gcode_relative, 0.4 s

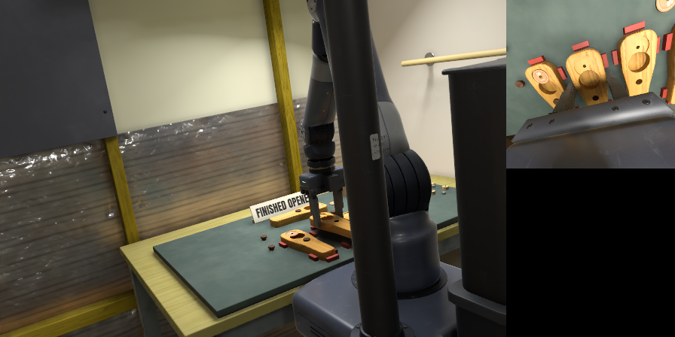R 378 -90 60, -1 0 -100, -2 -100 0, 57. Base. Camera -515 540 437, 88 -44 -20, -47 -87 -15

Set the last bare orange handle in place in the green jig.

G91 G1 X-1.4 Y-0.1 Z-13.4 A0.0 B0.0 C0.0 S46.9
